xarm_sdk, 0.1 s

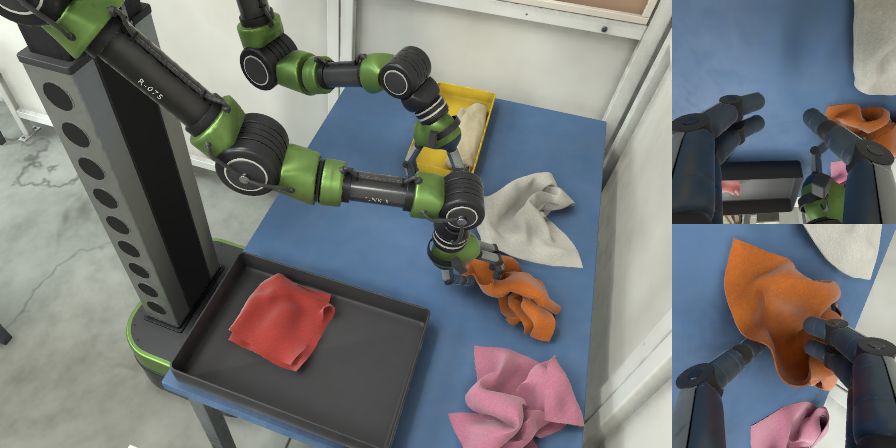R 717 -41 36, 53 29 -80, 70 38 61, 33, tips 0 -24 145, 12 26 147, -12 26 147. L 571 91 117, 8 -17 -98, 100 0 8, 34, tips 0 26 146, 12 -25 146, -12 -25 146. Base. Camera 682 -713 892, -24 61 -75, 93 37 0
right.set_servo_cartesian([717.1, -41.3, 36.5, 142.7, 0.0, 118.4])
right.set_gripper_position(220)
right.move_thumb(0.0, -24.0, 145.2)
right.move_index(11.5, 25.5, 146.6)
right.move_middle(-11.5, 26.0, 146.7)
left.set_servo_cartesian([571.0, 91.2, 116.6, 175.2, 9.7, 89.0])
left.set_gripper_position(232)
left.move_thumb(0.0, 26.3, 145.6)
left.move_index(11.5, -25.5, 146.3)
left.move_middle(-11.5, -25.0, 146.5)
base.move(0.0, 0.0, 0.0)

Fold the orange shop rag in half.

right.set_servo_cartesian([714.4, -42.7, 33.7, 144.0, 0.1, 118.4])
right.set_gripper_position(166)
right.move_thumb(0.0, -20.0, 145.2)
right.move_index(11.5, 20.5, 146.6)
right.move_middle(-11.5, 21.0, 146.7)
left.set_servo_cartesian([571.1, 90.9, 116.5, 175.1, 9.7, 89.0])
left.set_gripper_position(233)
left.move_thumb(0.0, 26.7, 145.3)
left.move_index(11.5, -26.5, 146.2)
left.move_middle(-11.5, -25.5, 146.3)
